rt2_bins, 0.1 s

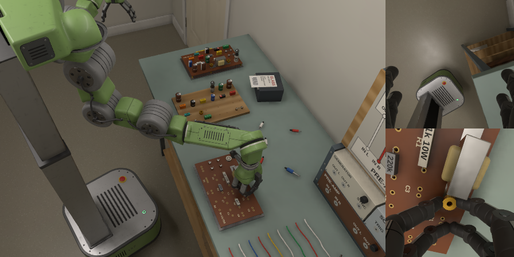R 397 -576 44, 0 -8 -100, 100 4 0, 12, tips 18 -13 146, 18 14 146, -18 6 143, -18 -6 143. L 441 446 191, 0 0 -100, 80 -60 0, 126, tips 18 74 147, 18 -74 147, -18 -74 147, -18 74 147. Base. Camera -103 -962 1124, 36 52 -77, 82 -58 -1

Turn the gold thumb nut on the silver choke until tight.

0 126 129 127 128 128 86 255 128 127 128 128 130 129 128 130 129 128 126 129 128 128 128 128 128 128 0 128 128 128 128 128 128 128 128 128 128 128 128 128 128 128
